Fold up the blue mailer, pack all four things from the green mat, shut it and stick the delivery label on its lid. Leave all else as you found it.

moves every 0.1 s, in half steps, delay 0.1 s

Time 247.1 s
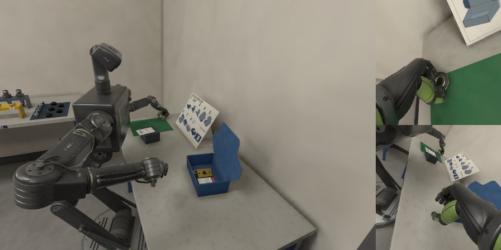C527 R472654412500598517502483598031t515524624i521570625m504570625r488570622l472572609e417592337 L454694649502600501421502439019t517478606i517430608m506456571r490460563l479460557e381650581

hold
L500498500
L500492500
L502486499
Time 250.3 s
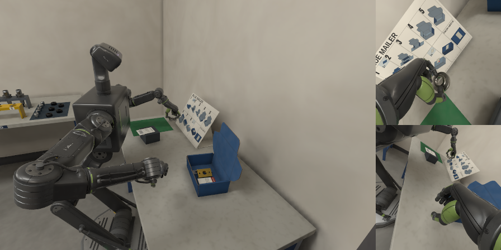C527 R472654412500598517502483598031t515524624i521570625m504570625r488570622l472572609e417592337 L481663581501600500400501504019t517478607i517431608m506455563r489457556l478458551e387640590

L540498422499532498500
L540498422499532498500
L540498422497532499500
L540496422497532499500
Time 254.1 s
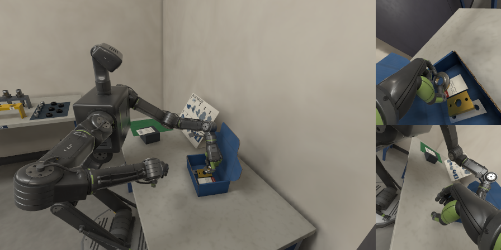C527 R473654412500598517502483598031t515524624i521570625m504570625r488570622l472572609e417592337 L537670454501600498475502597019t517478607i517431608m506455563r489457556l478458551e476638525

hold
hold
L497532499500502500500
L496564497e490516494
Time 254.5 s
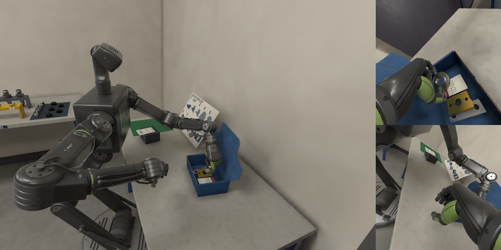C527 R473654412500598517502483598031t515524624i521570625m504570625r488570622l472572609e417592337 L537675454500600499475501597019t517478607i517431608m506455563r489457556l478458551e476638525

L495580498498502501500e491514495
L496572500e495510498
L496552502500502500500e498504496
L496530502e501500497
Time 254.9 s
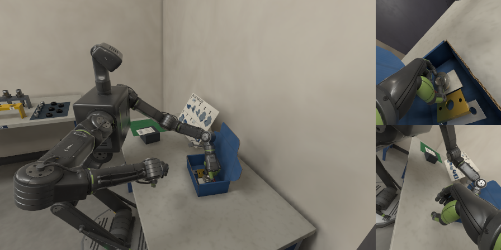C527 R473654412500598517502483598031t515524624i521570625m504570625r488570622l472572609e417592337 L537688454500600498476502597019t517478607i517431608m506455563r489457556l478458551e474641524

L498516501
L498514501
L498508501
hold
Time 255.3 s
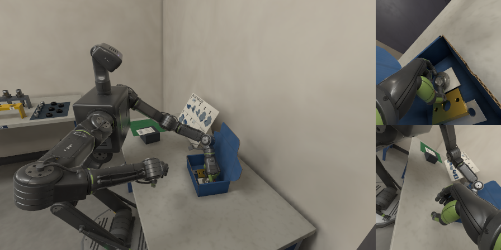C527 R472654412500598517502483598031t515524624i521570625m504570625r488570622l472572609e417592337 L537690453500600498477502597019t517478607i517431608m506455563r489457556l478458551e474641524

L496508502500500500500
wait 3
L497506504t499494499i501508497
L497504504t500498499i501503499
Lt500501500i500499500
Lt500504500i500497500
Lt498506501i499495500
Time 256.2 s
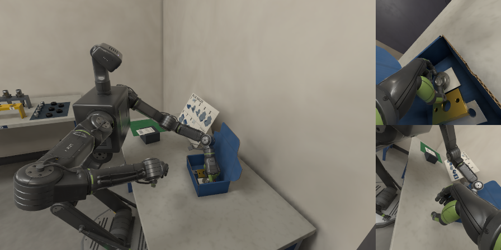C527 R473654412500598517502483598031t515524624i521570625m504570625r488570622l472572609e417592337 L537691453500600498477502597021t517479606i517429608m506455563r489457556l478458551e474641524

Lt499506500i499493500m500501505r500501502l501502502
Lt499503500i499494500m500500506r500502506l500501502
Lt498502500m500500506r500501505l501502505
Lt499501500i499500500m500500506l500500504
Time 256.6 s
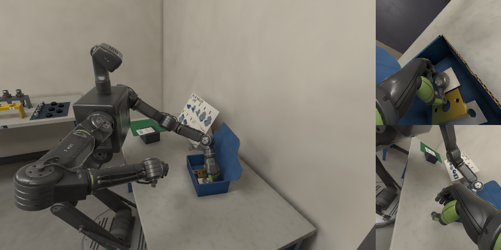C527 R473654412500598517502483598031t515524624i521570625m504570625r488570622l472572609e417592337 L537691453500600498477502597029t516483607i516423608m506456569r490459561l478460554e474641524

Li500501500m500501505r500500502l500501502
Lr500500502l500500502
L497496504t501500500i500501500r500501504l501501503
L497462504t501498500i500503499
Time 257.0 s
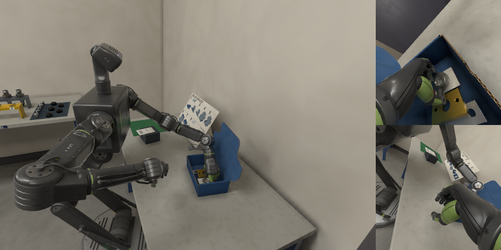C527 R473654412500598517502483598031t515524624i521570625m504570625r488570622l472572609e417592337 L537691453500600498477502597028t515483607i516423608m506457574r490459563l478461557e474641524

L498418501t501494499i501506498m500500498r500500499l501500499
L500392500t500499500i500499500m500500501r500500501l500500501
L497390504t500501500i499498501
L482402518i499497501
